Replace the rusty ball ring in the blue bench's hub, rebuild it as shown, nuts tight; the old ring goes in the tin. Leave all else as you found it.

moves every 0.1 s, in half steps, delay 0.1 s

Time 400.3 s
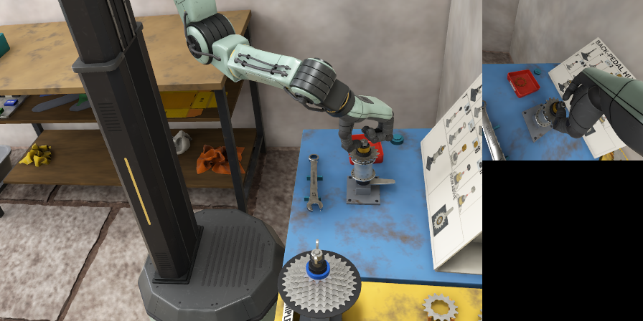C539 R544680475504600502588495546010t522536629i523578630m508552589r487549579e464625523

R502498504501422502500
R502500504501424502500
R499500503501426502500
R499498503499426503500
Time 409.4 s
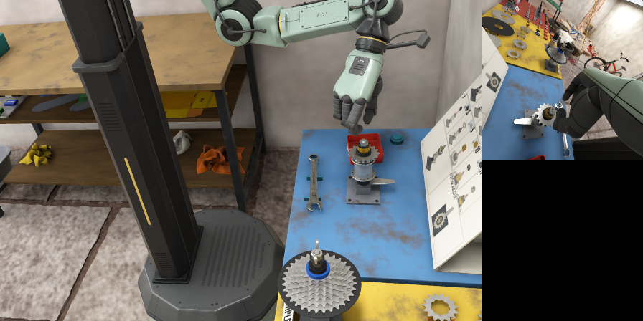C539 R542668476498600497439496421010t522535629i523577631m508552590r487548580e480624538

hold
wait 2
Rt500499501i500502502m500500501
Rt500493509i499511512m500501511
Rt501479518i501528519m499517540
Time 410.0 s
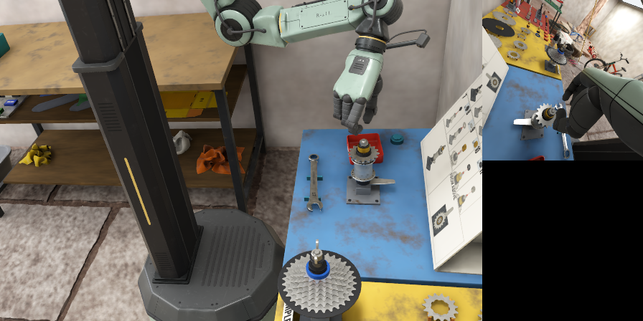C539 R542668476497600496439495421011t522535629i523578631m508552590r487548580e480624538

Rt499462518i505540515m498544555
Rt500461509i505532506m501569545
Rt498473501i506515501m502551521
Rt498488498i504507499m502530503
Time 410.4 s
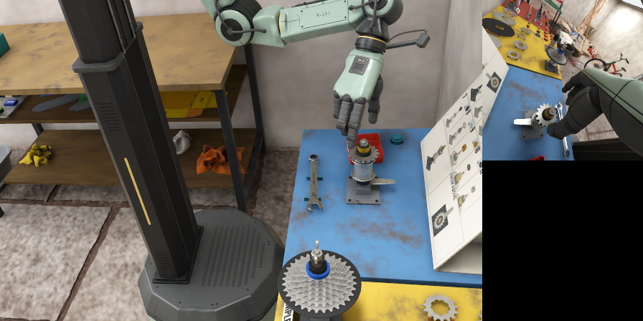C539 R542668476497600496439495421086t522500649i527618650m506592646r487548580e480624538

Rm501513500
Rm500508500
R500498500502498499500t499506501i500497500m500496500
R495498503502488499500t499509501i500493501m500490500
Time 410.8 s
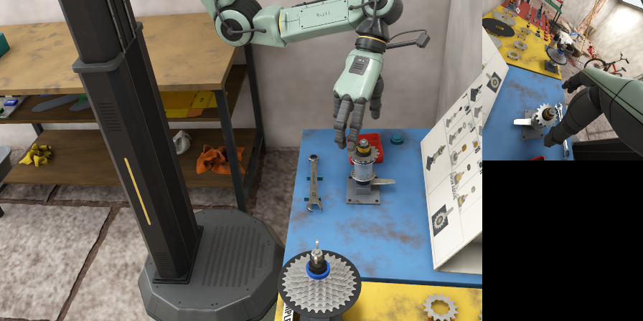C539 R542668476497600496439495421115t520488648i530625649m508625650r487548580e480624538

R484498504500474500500t500512501i500491500m500489500
R476498505500460500500t500511500i500491500m500490500
R470498506500450500500t500511500i500490500m500490500
R468498507500446500500t500511500i500490500m500489500
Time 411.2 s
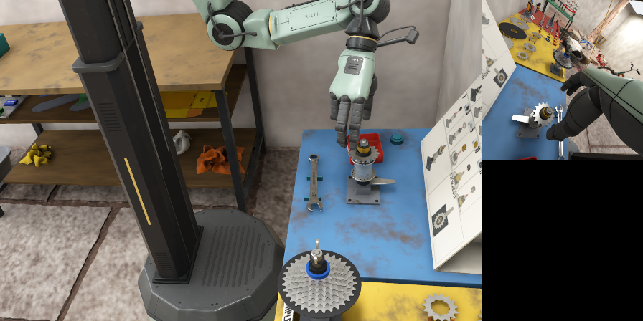C539 R539668477498600497455496411094t520500649i530614650m508613650r487548580e472627541

R468498507500446500500t500511500i500489500m500489500
R468500507502446499500t500511500i500489500m500489500
R470500506502446499500t500510500i501489500m500489500
R469498504500444500500t500510500i501489500m500489500
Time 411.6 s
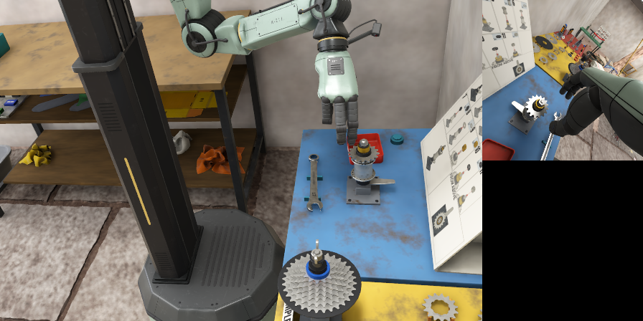C539 R532667478500600497496497400068t520513649i530601650m508599650r487548580e455633548

R467498505500444500500t500509500i500489500m500489500
R468498507502446499500t500509500i500489500m500495500
R468498507502446499500t500507500i500495500m500495500
R470498506500446500500t500502500i500495500m500496500
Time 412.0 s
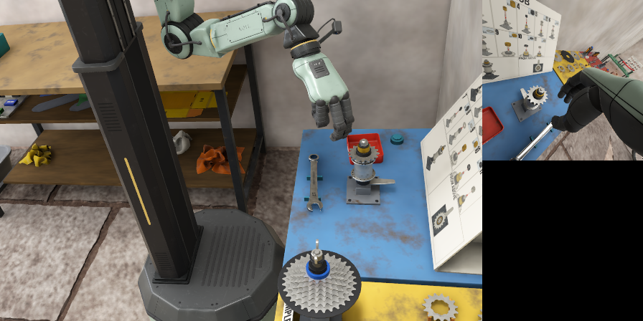C539 R525667480501600498538498407043t520525649i531587650m508586650r487548580e442634554

R470498506500446500500t500499500i500499500m500499500
R470498506501446502500t500508499i499494499m500496499r500500499
R469498504501444502500t500501500i500499500m500499500r500501500
R470500506501444502500t500504499i500497499m500497499r500500499
